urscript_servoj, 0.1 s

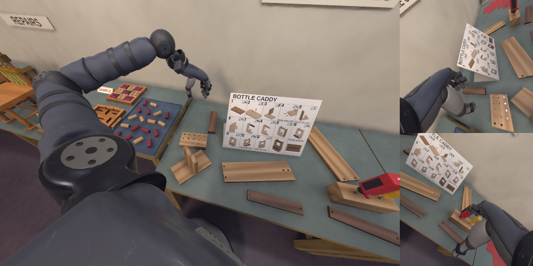R joints 33 77 -12 115 88 -77 1, 470 -360 316, 0 0 -100, 88 48 0, 96, tips 15 -12 123, 21 106 124, 4 106 125, -13 107 122, -28 104 102. L joints 71 86 -58 116 94 -65 1, 466 358 313, 0 0 -100, -88 48 0, 45, tips 15 -17 124, 21 -77 125, 4 -77 125, -12 -78 122, -28 -79 109. Torso joints 741. Base. Head 40 51. Camera 109 49 647, 48 41 -77, 64 -77 0
servoj([0.5772, 1.3404, -0.2122, 2.0022, 1.5348, -1.3490, 0.0159]) # right
rq_move(0) # right
set_thumb([0.015, -0.012, 0.123]) # right
set_index([0.021, 0.106, 0.124]) # right
set_middle([0.004, 0.106, 0.125]) # right
set_ring([-0.013, 0.107, 0.122]) # right
set_little([-0.028, 0.104, 0.102]) # right
servoj([1.2420, 1.5086, -1.0100, 2.0183, 1.6491, -1.1428, 0.0141]) # left
rq_move(135) # left
set_thumb([0.015, -0.017, 0.124]) # left
set_index([0.021, -0.077, 0.125]) # left
set_middle([0.004, -0.077, 0.125]) # left
set_ring([-0.012, -0.078, 0.122]) # left
set_little([-0.028, -0.079, 0.109]) # left
set_torso([0.741])
set_base([0.000, 0.000, 0.0000])
set_head([0.6993, 0.8861])

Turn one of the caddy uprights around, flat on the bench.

servoj([0.5830, 1.3352, -0.2162, 1.9997, 1.5312, -1.3529, 0.0160]) # right
servoj([1.2370, 1.4914, -1.0150, 2.0286, 1.6184, -1.1462, 0.0714]) # left
rq_move(98) # left
set_thumb([0.015, -0.007, 0.124]) # left
set_index([0.021, -0.087, 0.125]) # left
set_middle([0.004, -0.087, 0.125]) # left
set_ring([-0.012, -0.088, 0.122]) # left
set_little([-0.028, -0.089, 0.109]) # left
set_base([0.000, 0.000, -0.0006])
set_head([0.6970, 0.8867])
